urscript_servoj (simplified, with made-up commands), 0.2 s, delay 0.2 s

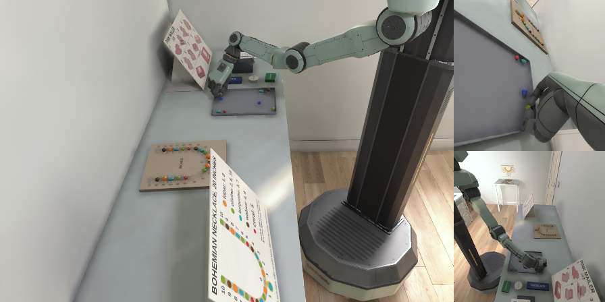R joints 86 53 40 39 -87 -105, 260 -700 10, 6 -25 -97, 97 24 0, 1, tips 22 41 129, 25 70 131, 8 52 82, -13 49 73. Torso joints 572. Base. Camera 1071 451 859, -44 -62 -65, -77 63 -8
servoj([1.4975, 0.9283, 0.7018, 0.6818, -1.5111, -1.8282])
rq_move(253)
set_thumb([0.022, 0.041, 0.129])
set_index([0.025, 0.070, 0.131])
set_middle([0.008, 0.052, 0.082])
set_ring([-0.013, 0.049, 0.073])
set_torso([0.572])
set_base([0.000, 0.000, 0.0000])

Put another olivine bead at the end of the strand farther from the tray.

servoj([1.4889, 0.9141, 0.7923, 0.6790, -1.5650, -1.7737])
rq_move(255)
set_thumb([0.022, 0.044, 0.127])
set_index([0.025, 0.067, 0.129])
set_middle([0.008, 0.052, 0.081])
set_ring([-0.013, 0.050, 0.071])
set_base([0.000, 0.000, -0.0002])
